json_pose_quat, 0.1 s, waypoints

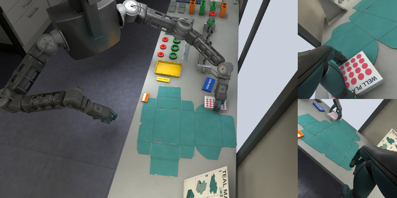R 466 -190 188, -1 -1 -100, 64 76 -1, 30, tips 16 16 107, 16 78 108, 6 44 74, -10 40 66. L 651 436 20, -1 1 -100, -72 69 1, 81, tips 15 0 125, 24 -96 125, 6 -96 125, -10 -40 64. Base. Camera 1084 -335 1178, -49 32 -81, 58 82 -2
{"right": {"position": [0.466, -0.190, 0.188], "rotation": [0.002, -0.343, -0.939, 0.004], "gripper": 0.030, "thumb": [0.016, 0.016, 0.107], "index": [0.016, 0.078, 0.108], "middle": [0.006, 0.044, 0.074], "ring": [-0.010, 0.040, 0.066]}, "left": {"position": [0.651, 0.436, 0.020], "rotation": [0.002, 0.394, -0.919, -0.004], "gripper": 0.081, "thumb": [0.015, 0.000, 0.125], "index": [0.024, -0.096, 0.125], "middle": [0.006, -0.096, 0.125], "ring": [-0.010, -0.040, 0.064]}, "base": [0.000, 0.000, 0.000]}

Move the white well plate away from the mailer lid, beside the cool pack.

{"right": {"rotation": [0.002, -0.339, -0.941, 0.003], "thumb": [0.016, 0.016, 0.108], "index": [0.015, 0.078, 0.108], "ring": [-0.010, 0.040, 0.067]}, "left": {"position": [0.652, 0.436, 0.022], "gripper": 0.067, "thumb": [0.016, -0.023, 0.125], "index": [0.023, -0.084, 0.126], "middle": [0.006, -0.084, 0.124], "ring": [-0.010, -0.040, 0.062]}}
